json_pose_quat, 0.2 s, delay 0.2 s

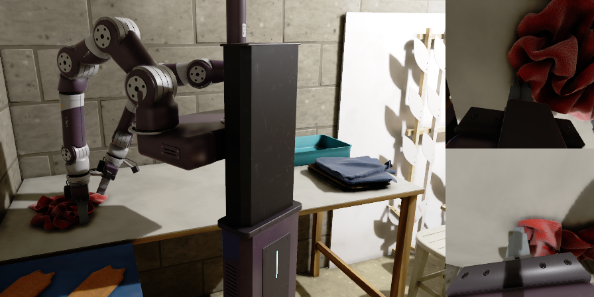R 520 135 819, 23 37 -90, -86 50 -1, 0. L 354 280 817, 0 -1 -100, 91 -43 0, 5. Base. Camera -736 730 1342, 68 -68 -27, -71 -71 -2
{"right": {"position": [0.520, 0.135, 0.819], "rotation": [0.196, -0.487, 0.845, 0.105], "gripper": 0.000}, "left": {"position": [0.354, 0.280, 0.817], "rotation": [0.002, 0.844, 0.536, -0.002], "gripper": 0.005}, "base": [0.000, 0.000, 0.000]}

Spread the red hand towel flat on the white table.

{"right": {"position": [0.505, 0.111, 0.807], "rotation": [0.187, -0.488, 0.846, 0.102]}, "left": {"position": [0.353, 0.280, 0.814], "rotation": [0.000, 0.844, 0.537, -0.006], "gripper": 0.007}}
